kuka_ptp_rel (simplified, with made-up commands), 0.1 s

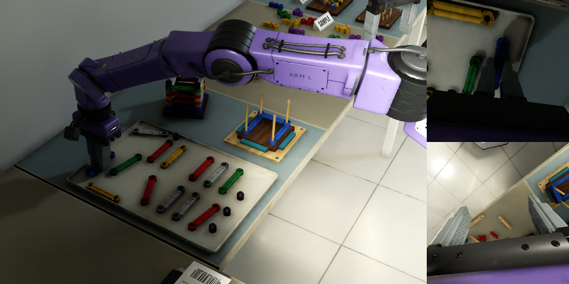R joints 151 10 56 112 -13 -73 88, 359 8 1041, 0 0 -100, 0 100 0, 94. L joints 100 46 7 36 1 -71 -77, 521 650 808, 0 4 -100, 88 48 2, 14. Torso joints 725. Base. Camera -454 886 1622, 69 -37 -62, -48 -88 0

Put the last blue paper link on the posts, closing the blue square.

L: PTP_REL {A1 7.19, A2 -0.54, A3 -3.72, A4 6.69, A5 -1.80, A6 0.82, A7 4.83}
L: GRIP(9.6)
